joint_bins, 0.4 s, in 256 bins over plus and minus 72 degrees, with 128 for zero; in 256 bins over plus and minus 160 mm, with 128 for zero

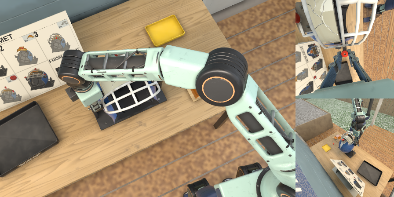R joints -27 54 36 69 -31 66 -43, 459 449 1002, 0 0 -100, -96 -28 0, 24. Torso joints 433. Base. Camera 115 367 1976, 30 -9 -95, -29 -96 0

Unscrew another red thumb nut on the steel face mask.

134 132 140 128 118 131 65 72 128 128 128 128
